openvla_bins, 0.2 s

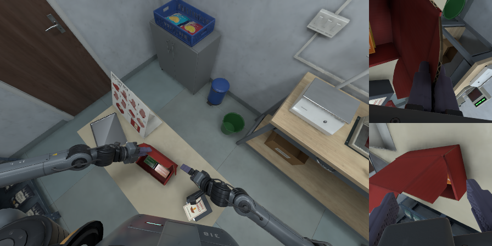R 21 264 652, -58 -7 81, 52 74 43, 94. L -196 151 665, 64 8 76, 45 -84 -29, 7. Base. Head 9 69. Camera 916, 0 -36 -93

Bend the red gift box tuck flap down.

128 128 128 128 128 128 255 126 132 130 152 143 123 19 128 128 128 128 128
